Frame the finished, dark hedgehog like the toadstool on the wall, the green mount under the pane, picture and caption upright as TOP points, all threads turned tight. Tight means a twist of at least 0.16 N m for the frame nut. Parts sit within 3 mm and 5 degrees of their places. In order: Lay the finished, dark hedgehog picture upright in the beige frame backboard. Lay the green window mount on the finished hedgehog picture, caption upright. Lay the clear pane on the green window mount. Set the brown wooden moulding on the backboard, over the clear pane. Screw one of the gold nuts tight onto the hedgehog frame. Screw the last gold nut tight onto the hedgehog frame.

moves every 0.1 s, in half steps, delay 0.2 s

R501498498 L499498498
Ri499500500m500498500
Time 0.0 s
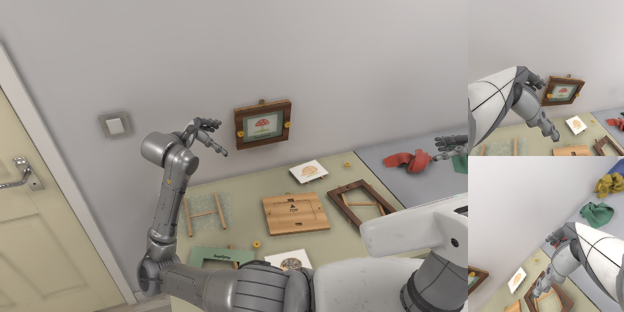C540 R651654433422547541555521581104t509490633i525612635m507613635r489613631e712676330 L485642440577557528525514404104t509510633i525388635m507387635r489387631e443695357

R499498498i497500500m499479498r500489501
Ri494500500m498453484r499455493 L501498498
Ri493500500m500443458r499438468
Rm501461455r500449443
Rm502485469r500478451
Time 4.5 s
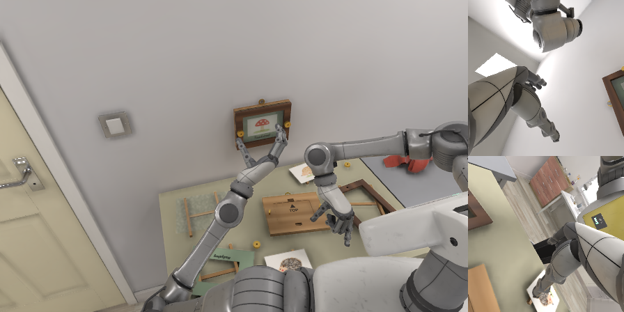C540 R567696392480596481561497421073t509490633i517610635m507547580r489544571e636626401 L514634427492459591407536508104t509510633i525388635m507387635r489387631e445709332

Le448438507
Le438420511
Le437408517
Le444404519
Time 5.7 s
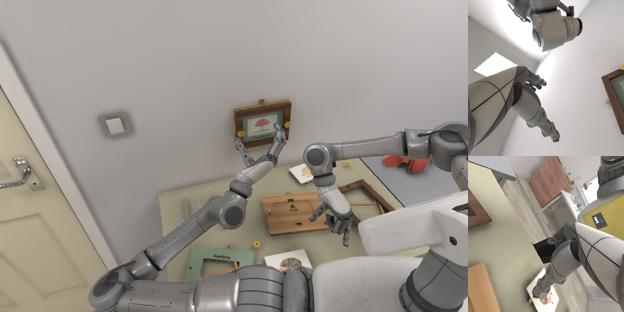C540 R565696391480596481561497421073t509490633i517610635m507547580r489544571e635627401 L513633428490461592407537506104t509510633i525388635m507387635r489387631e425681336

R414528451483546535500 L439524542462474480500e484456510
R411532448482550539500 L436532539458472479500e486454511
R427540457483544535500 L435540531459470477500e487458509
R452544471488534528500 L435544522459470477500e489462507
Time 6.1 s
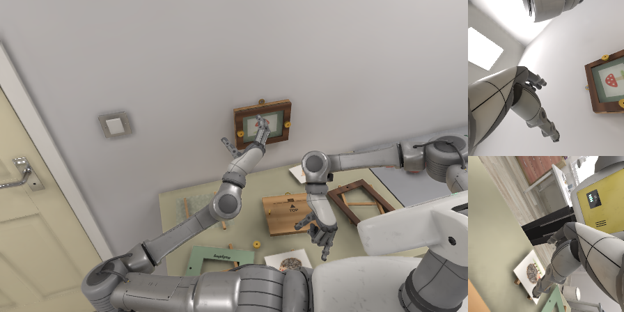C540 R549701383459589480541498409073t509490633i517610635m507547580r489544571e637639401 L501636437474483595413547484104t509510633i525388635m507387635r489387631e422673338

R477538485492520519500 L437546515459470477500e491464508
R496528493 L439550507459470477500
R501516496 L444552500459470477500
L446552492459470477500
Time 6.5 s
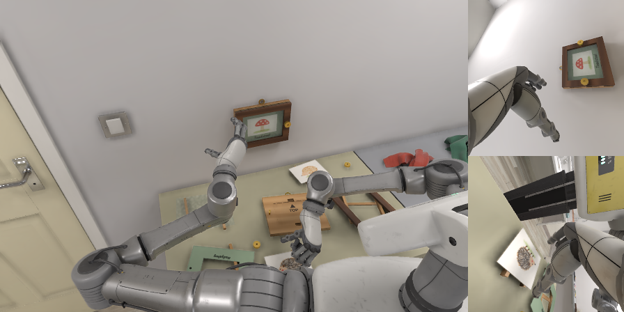C540 R536710377438577485517495402073t509490633i517610635m507547580r489544571e642656398 L485648443454518587429550451104t509510633i525388635m507387635r489387631e419664339

L450554485459472477500
L454554478459472477500
L460554473461470478500e496476505
L465552469461470478500
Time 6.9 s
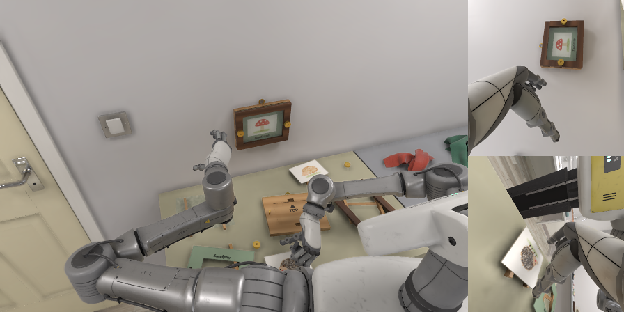C540 R536712377438577485517495402073t509490633i517610635m507547580r489544571e642658398 L472661441444551565450541424104t509510633i525388635m507387635r489387631e418658339

L474544467464476481500
L481532471471480485500
L486516483480486490500
L491502495489492495500
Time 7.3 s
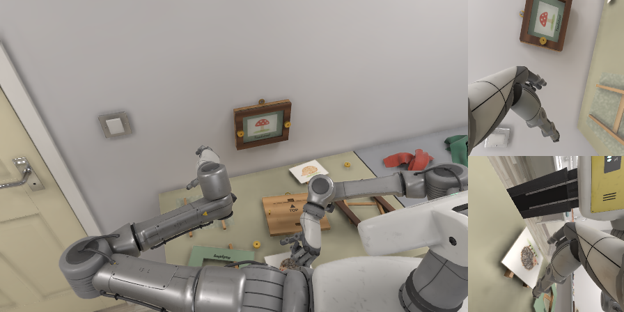C540 R536712377438577485517495402073t509490633i517610635m507547580r489544571e642658398 L464674434444575534473522406104t509510633i525388635m507387635r489387631e417653339

L496496499
hold
hold
hold
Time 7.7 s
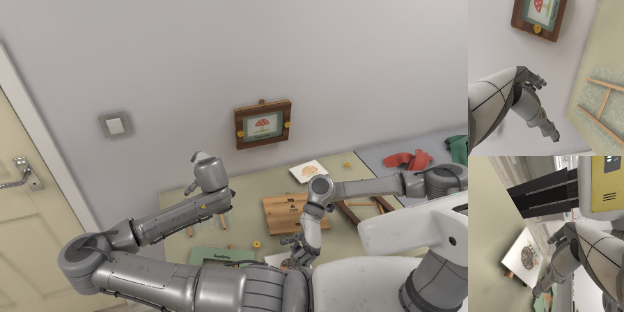C540 R536712377438577485517495402073t509490633i517610635m507547580r489544571e642658398 L462677431446581522481514403104t509510633i525388635m507387635r489387631e417651340

hold
hold
R503498497
L503496497
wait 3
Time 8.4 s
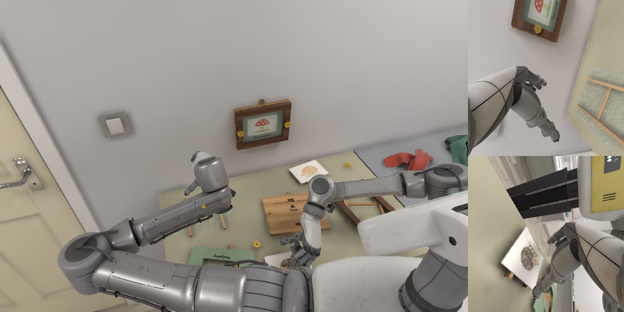C540 R536712377438577485517495402073t509490633i517610635m507547580r489544571e642658398 L462677431446581522481514403104t509510633i525388635m507387635r489387631e417651340

R504510499
R506524500
R506534500500502500500
R504536499
R503530497
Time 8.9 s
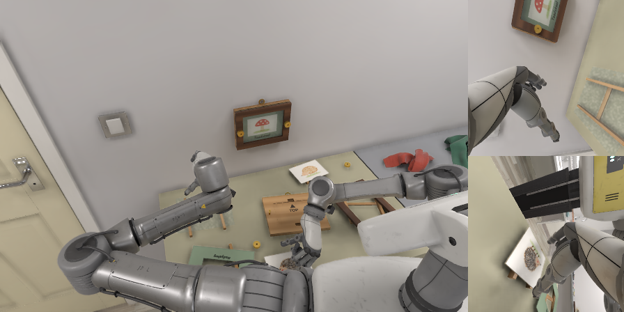C540 R537714377438577485517495402073t509490633i517610635m507547580r489544571e643660397 L462676431446581522481514403104t509510633i525388635m507387635r489387631e417651340

R501522496502500501500
R501510498
hold
hold
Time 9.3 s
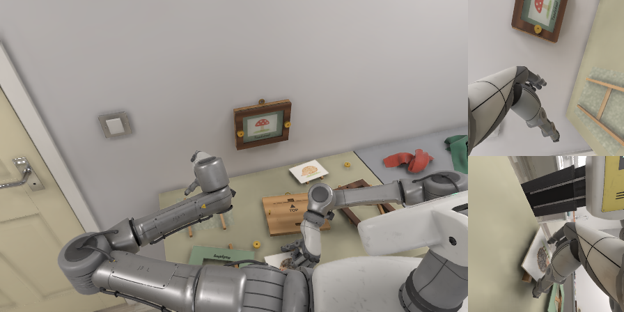C540 R537721377437577486516495401073t509490633i517610635m507547580r489544571e643664396 L462676431446581522481514403104t509510633i525388635m507387635r489387631e417651340

Rt501504501i500498501
Rt501507501i500495501
hold
Rt500502500
Rm500500498r500500499
Rt500502500i500498500r500500498
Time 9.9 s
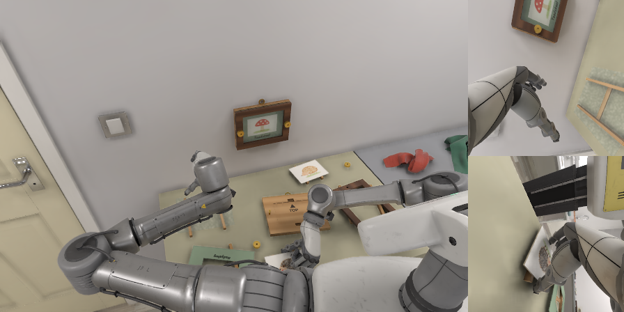C540 R537722377437577486516495401065t510496634i517606636m507547580r489544571e643664396 L462677431446581522481514403104t509510633i525388635m507387635r489387631e417651340

Rm500500498r500500498
Rm500500498r500500498
Rt500503501i499497501
hold
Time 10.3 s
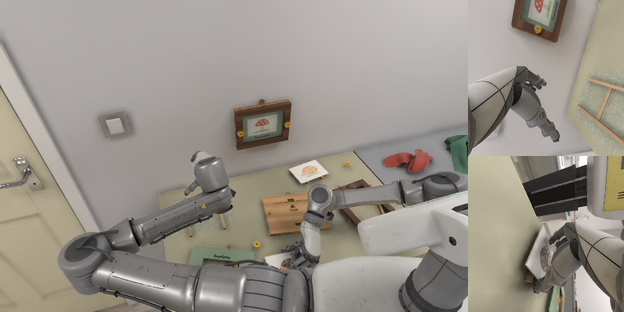C540 R537722377437577486516495401065t510496634i517606635m507547578r489544569e643664396 L462676431446581522481514403104t509510633i525388635m507387635r489387631e417651340

hold
hold
Rt500502500i501498500
R501490498t500502500
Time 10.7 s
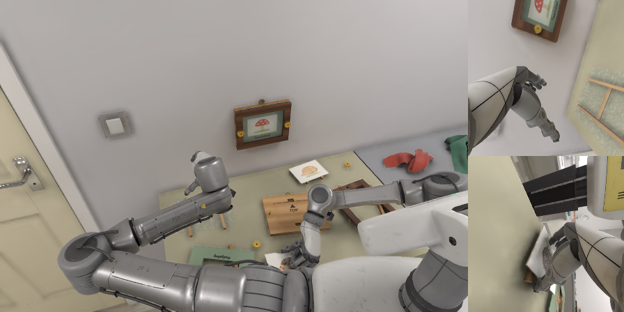C540 R537722377437577486516495401063t510497634i516604636m507547577r489544568e643664396 L462676431446581522481514403104t509510633i525388635m507387635r489387631e417651340

R502478499t499502500
R504458501t499502500i500499500
R503444509t499501500
R512452543500502500500t499501500
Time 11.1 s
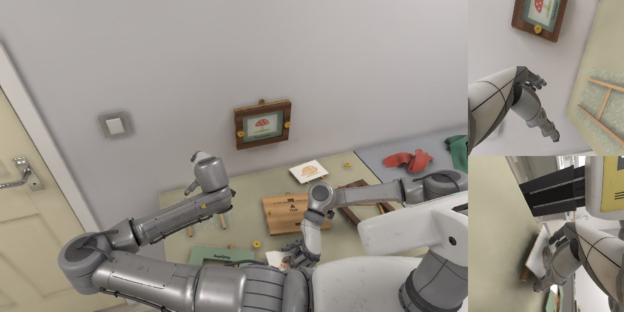C540 R537718377437577486516495401062t510498634i517604636m507547577r489544568e643663396 L462677431446581522481514403104t509510633i525388635m507387635r489387631e417651340

R520468579500506500500t499501500
R525484597499506502500t499501500
R524494603499506502500t499501500
R525500604500506500500t499502500
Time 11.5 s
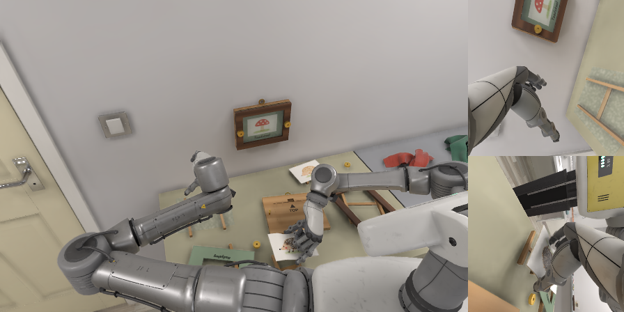C540 R540709390437577488513495401062t510498634i517604636m507547577r489544568e645656398 L462676431446581522481514403104t509510633i525388635m507387635r489387631e417651340

R524500601502506499500t499502500
R524500601502506499500t499502500
R523502597502506499500t499502500
R520504579t499502500i500498500
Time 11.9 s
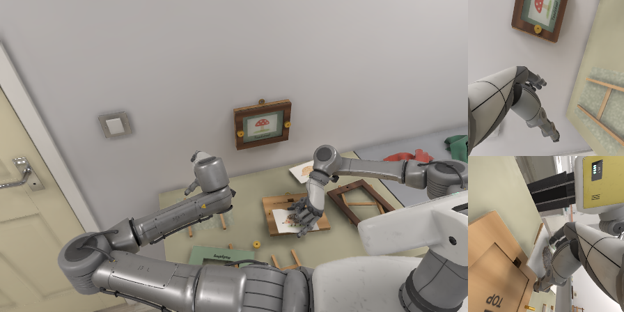C540 R545709413436576490509495401062t510498634i517604636m507547577r489544568e642656398 L462676431446581522481514403104t509510633i525388635m507387635r489387631e417651340

R515508561t499501500
R509514534502502501500t499501500
R503516511t499502500
R502510501t499501500
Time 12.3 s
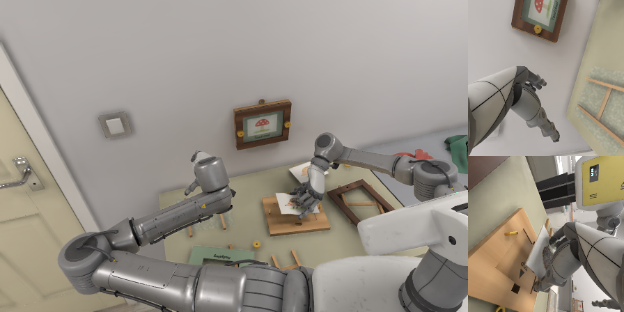C540 R549711430436576491507494400061t510498634i517603636m507547577r489544568e633656399 L462677432446581522481514403104t509510633i525388635m507387635r489387631e417651340

Rt499501500m500500501r500500501
Rt499501500i500499500
Rt499501500
R503500497501500498500t499501500
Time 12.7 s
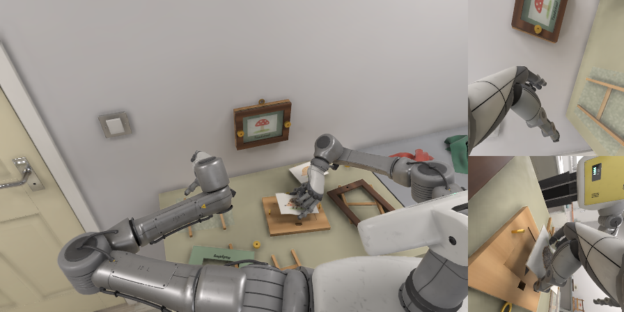C540 R549713431436576492507495400061t510498634i517603636m507547577r489544569e632657399 L462676431446581522481514403104t509510633i525388635m507387635r489387631e417651340

R501504498501500496500m500500501
R497508497500500494500r500500501
R495510496501500490500
R496512499502500486500
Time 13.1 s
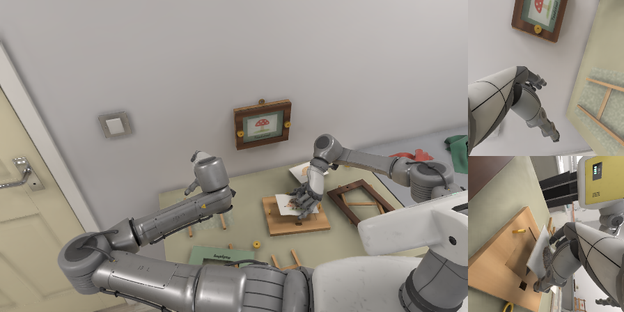C540 R549714431437578492507495400062t510498634i517603635m507547578r489544569e631657399 L462676431446581522481514403104t509510633i525388635m507387635r489387631e417651340

R496510499502500488500
R497508497500500492500
R499508498500500492500
R501506498502500488500
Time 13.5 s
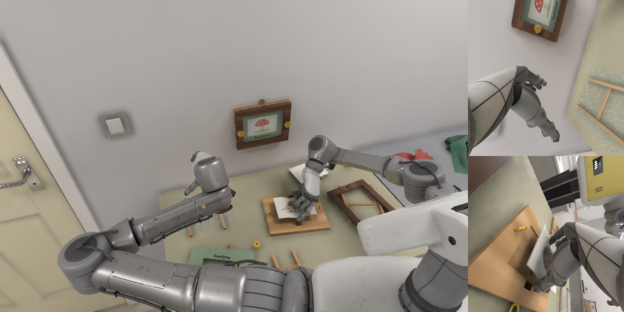C540 R548717431444583492506495400062t510498634i517603635m507547579r489544570e627656399 L462677431446581522481514403104t509510633i525388635m507387635r489387631e417651340

R501500496503500482500
R501496496504500478500
R501496496503500476500
R501496498503500476500
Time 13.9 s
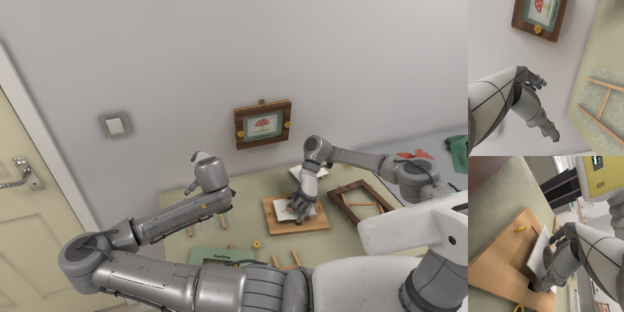C540 R548718431454588493506496400062t510498634i517603635m507547579r489544570e623655400 L462677432446581522481514403104t509510633i525388635m507387635r489387631e417651340

R501496498503500476500
R501496496503500476500
R501496496502500478500
R501496496503500482500
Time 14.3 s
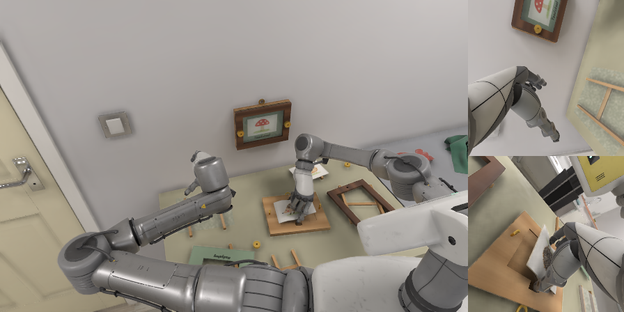C540 R548718431471596495505497400062t510498634i517603635m507547579r489544570e615651400 L462677431446581522481514403104t509510633i525388635m507387635r489387631e417651340

R501496496502500488500
hold
hold
hold
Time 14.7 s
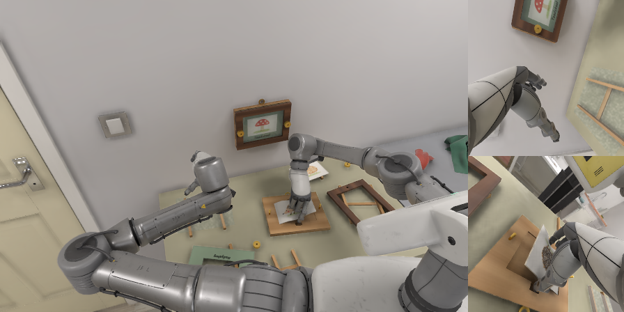C540 R549718431482598496505497400062t510498634i517603635m507547579r489544570e609649399 L462677431446581522481514403104t509510633i525388635m507387635r489387631e417651340

hold
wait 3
R501498496i499500500
R499498496t500499500i500499500
Ri500501500
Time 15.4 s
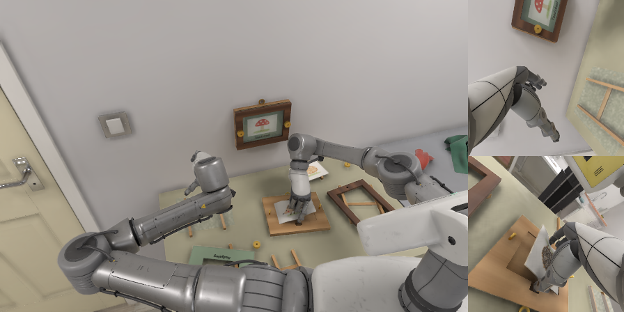C540 R549718431482598496505497400062t510498634i517603635m507547579r489544570e609649399 L462677431446581522481514403104t509510633i525388635m507387635r489387631e417651340

R499498496t500499500
Rt500499500i500501500
Rt500499500i500501500
R501498496t499496500i500505500
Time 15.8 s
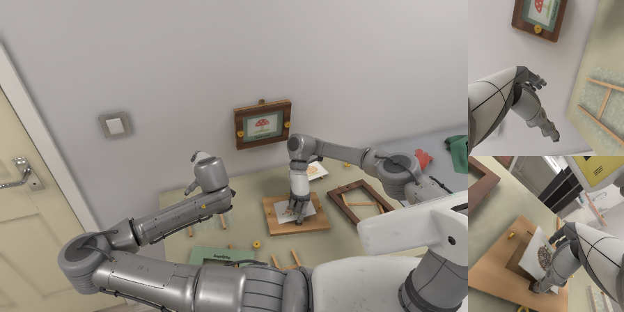C540 R548718431482598496505497400065t510496633i517605635m507547579r489544570e608649399 L462677431446581522481514403104t509510633i525388635m507387635r489387631e417651340

R501496496t499494499i500507499m500500501r500500501
R501488496t499497499i500504499
R503478497t500499500m500500501
R503464497
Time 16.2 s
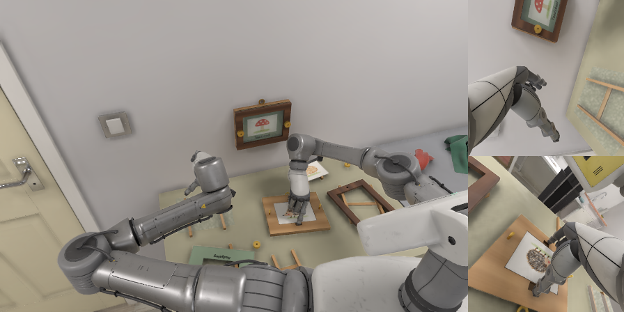C540 R548717431482598496505497400073t509490633i516612634m507547579r489544571e608649399 L462677431446581522481514403104t509510633i525388635m507387635r489387631e417651340

R503452497
R503458497i500503499
R501472496
R501486496
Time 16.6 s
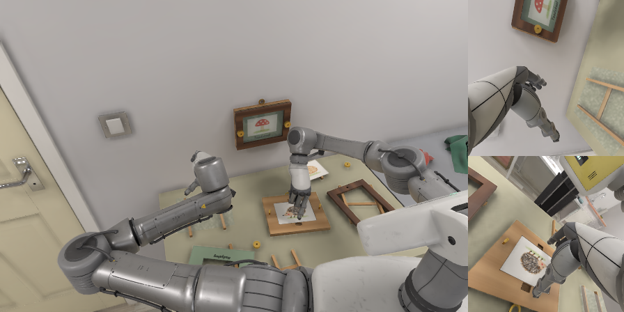C540 R548709431482598497505497400072t509490633i517609635m507547580r489544571e610645400 L462676431446581522481514403104t509510633i525388635m507387635r489387631e417651340

hold
R503498497
hold
B500501501
B498504509
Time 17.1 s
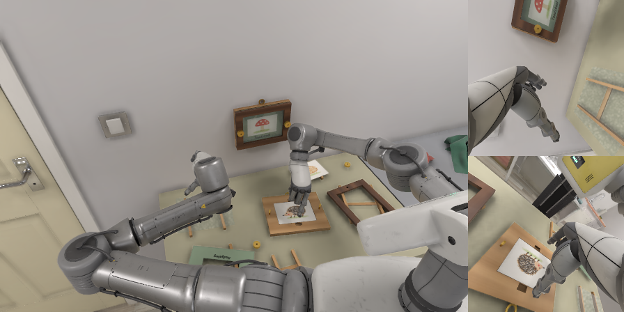C540 R548707431482598496505497400072t509490633i517610635m507547580r489544571e610642400 L462677431446581522481514403104t509510633i525388635m507387635r489387631e417651340

B495509524
L495498494501500498500 B491514540
B488519553
B486522562
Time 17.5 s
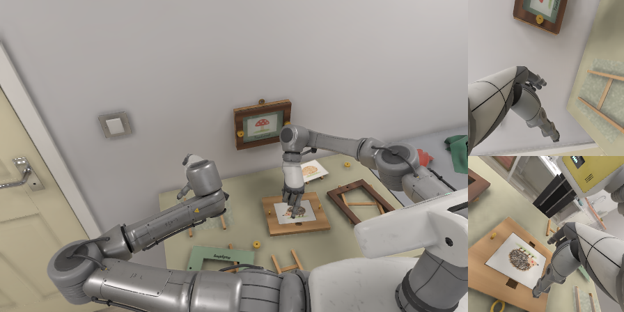C540 R539707429482598495510497401072t509490633i517610635m507547580r489544571e605643401 L453676425444581519486514402104t509510633i525388635m507387635r489387631e413651334

B486523566
B486522564
B487520558
L507496500 B489517548
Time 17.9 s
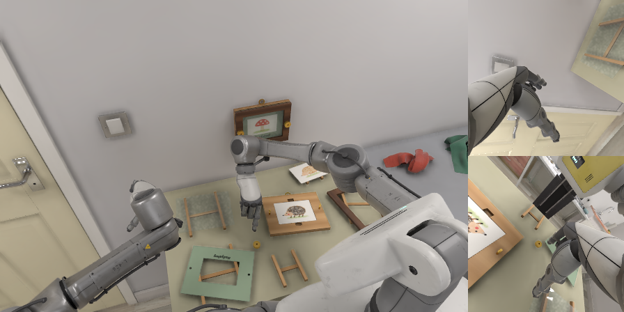C540 R501707415484598492528497404072t509490633i517610635m507547580r489544571e574642401 L418677395443581509505514401104t509510633i525388635m507387635r489387631e398650299

B493512534
B497506517
hold
hold
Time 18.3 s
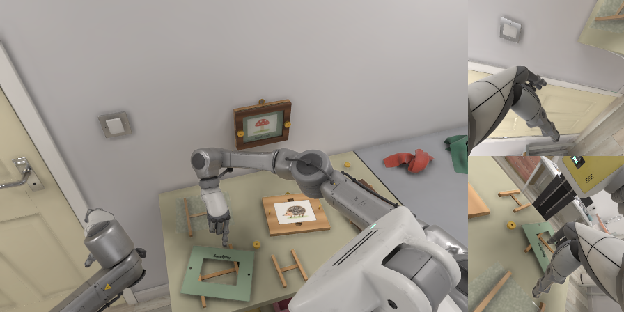C540 R479707402485598491541497409072t509490633i517610635m507547580r489544571e550642397 L399677371442581502517514403104t509510633i525388635m507387635r489387631e390651271

hold
hold
L499498494
R504498498i501502499m500500502
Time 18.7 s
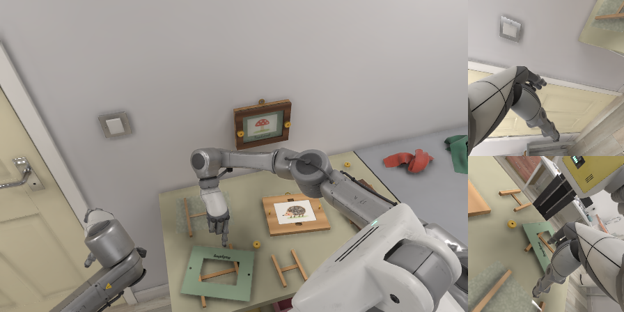C540 R480707403485598490541497409072t509490633i517610635m507547580r489544571e549643396 L399676372442581501517514403104t509510633i525388635m507387635r489387631e390651270

Ri503502500m499502517
Ri506503500m498516539
Ri507504499m500549549
Ri506502500m501560534
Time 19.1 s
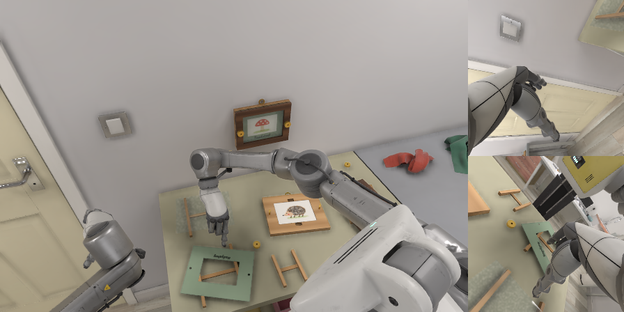C540 R479707402485598490541497409072t509490633i519609636m506547592r489544571e549642396 L399676372442581501517514403104t509510633i525388635m507387635r489387631e390651270

Ri503501500m502541513
Rm501521501
hold
Rt500502500m500500499
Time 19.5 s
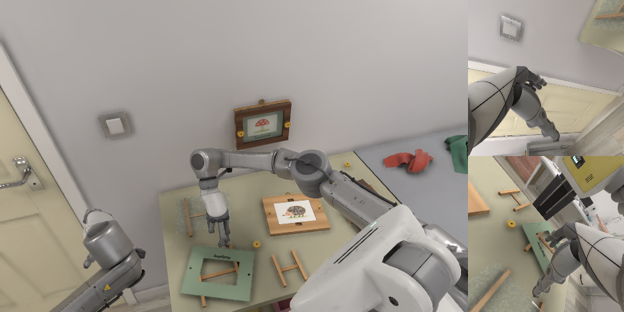C540 R479707402485598490541497409103t509490633i526612635m507607636r489544571e549642396 L399676371442581501517514403104t509510633i525388635m507387635r489387631e390651270

R505496491501504498500t501506501i500496501m500494500
R506496482501510498500t501508501i500493501m500491500
R511494470502522494500t502510500i500491500m500490500
R514490463506536489500t502510500i500490499m500489500
